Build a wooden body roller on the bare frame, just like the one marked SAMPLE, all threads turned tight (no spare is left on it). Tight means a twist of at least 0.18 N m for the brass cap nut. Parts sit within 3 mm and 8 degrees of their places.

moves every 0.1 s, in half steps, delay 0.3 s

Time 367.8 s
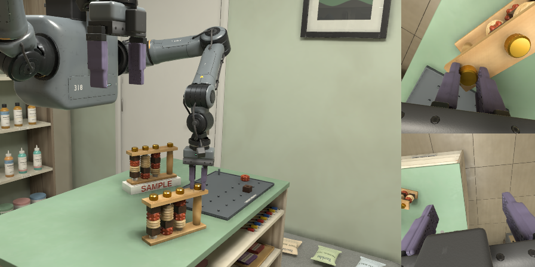C511 R467513418500600500458500409094e400445451 L503604547500600500401500512026e513488603

L500502500500516500500
L500504500500538500500e500502498
L500504500500568500500e503512505
L500502500500592500500
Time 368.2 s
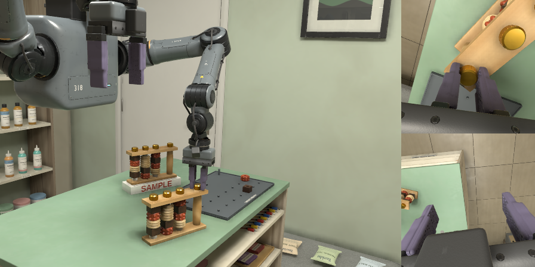C511 R467513418500600500458500409094e400445451 L503604547500600500405500530025e513488604

L500502500500602500500e500498500
L500502500500604500500
L500500500502606500500
L500500500502598500500
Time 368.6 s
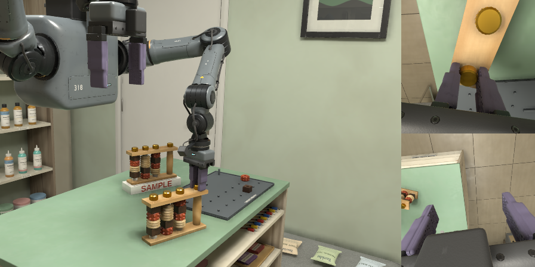C511 R467513418500600500458500409094e400445451 L503605547500600500429500570026e514488604

L500500500500560500500
L498500502500522502500
hold
L500500500500502500500
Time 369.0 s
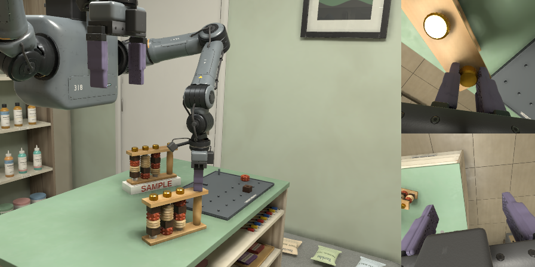C511 R467513418500600500458500409094e400445451 L503605547500600500503500600025e512485601

hold
L500500500500500500511
hold
hold
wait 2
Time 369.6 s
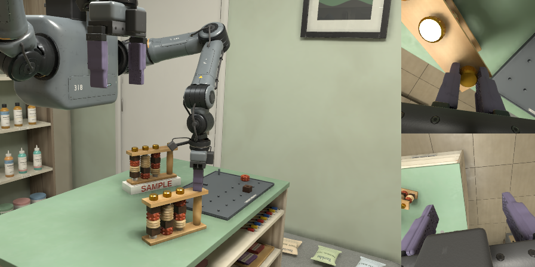C511 R467513418500600500458500409094e400445451 L503605547500600500507500600025e512484601

hold
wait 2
L500478500
L500452502500500500534
L498430502
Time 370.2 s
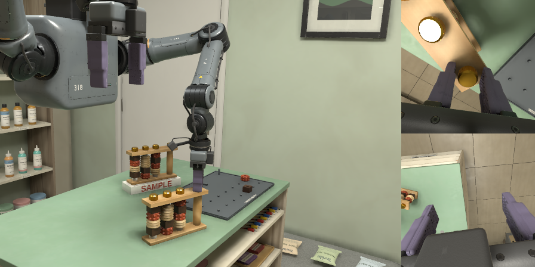C511 R467513418500600500458500409094e400445451 L503605547500600500507500600036e512484601

L492418501
L475424504
L460438508
L458458508
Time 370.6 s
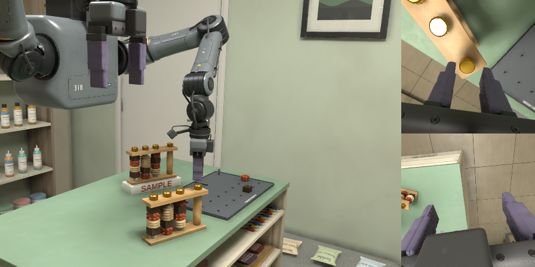C511 R467513418500600500458500409094e400445451 L502593547500600500507500600036e511478604

L467474507
L481488503
hold
hold
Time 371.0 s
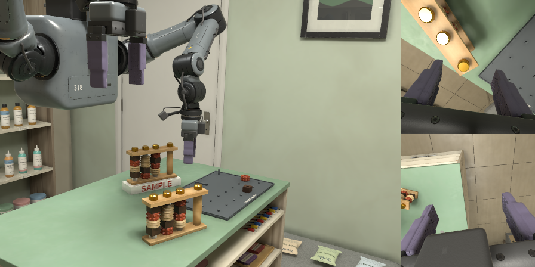C511 R467513418500600500458500409094e400445451 L494581549500600500508500600070e508469608

hold
hold
hold
hold
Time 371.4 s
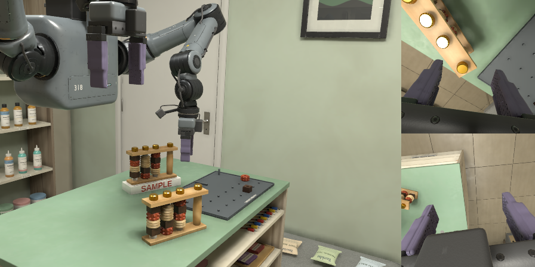C511 R467513418500600500458500409094e400445451 L493580549500600500507500600070e508468608

hold
hold
hold
hold
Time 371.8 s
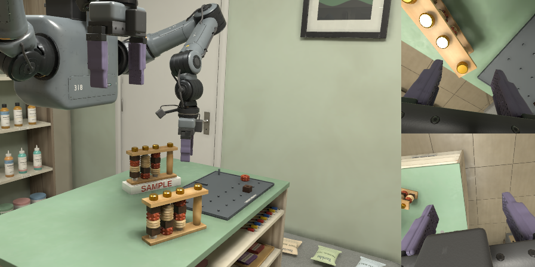C511 R467513418500600500458500409094e400445451 L493580549500600500507500600070e508468608

hold
hold
hold
hold
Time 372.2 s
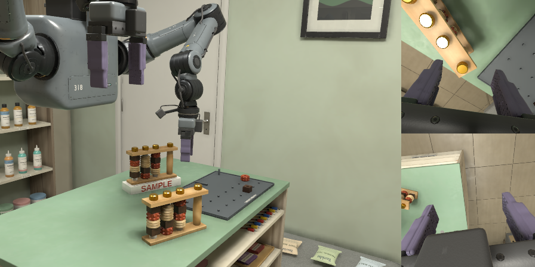C511 R467513418500600500458500409094e400445451 L493580549500600500507500600070e508468608

done
